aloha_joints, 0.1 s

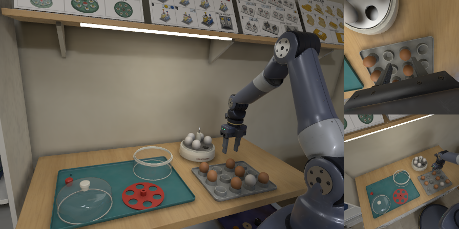R joints 22 41 86 0 53 -11, 496 -177 111, 1 0 -100, -20 -98 0, 55. Torso joints 572. Base. Camera -52 612 540, 75 -59 -29, -60 -79 7
[0.388, 0.721, 1.494, 0.004, 0.918, -0.192, 0.50, 0.572, 0.000, 0.000, 0.000]

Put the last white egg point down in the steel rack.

[0.411, 0.628, 1.694, 0.001, 0.813, -0.126, 0.50, 0.572, 0.000, 0.000, 0.000]
